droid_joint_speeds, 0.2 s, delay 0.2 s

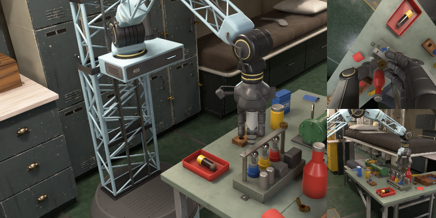R joints 18 48 14 73 -12 61 -131, 863 -141 205, 0 0 -100, -62 78 0, 22, tips 0 -22 176, 30 18 177, 0 23 178, -30 20 178. Torso joints 575. Camera 1500 -962 826, -70 55 -45, 65 76 -9

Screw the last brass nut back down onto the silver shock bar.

[0.00, 0.00, 0.00, 0.00, 0.00, -0.01, 0.00, 0.95, 0.000, 0.000, 0.000, 0.000, 0.000, 0.000, 0.000, 0.000, 0.000, 0.000, 0.000, 0.000, 0.000]
